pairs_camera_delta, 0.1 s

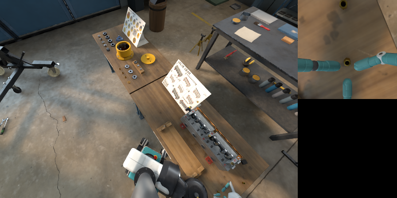R 495 656 779, 1 45 89, -44 80 -40, 26, tips 0 -19 167, 17 9 167, -17 10 167. Base. Camera 1016, 0 -45 -89

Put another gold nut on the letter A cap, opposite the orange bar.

position x=-1 y=+12 z=+25 rotation rx=+0.1 ry=+4.2 rz=+8.6 grip=+1 index index_x=+0 index_y=+0 index_z=+0 middle middle_x=+0 middle_y=+0 middle_z=+0 | base forward=+0 left=+0 turn_left=+0.0
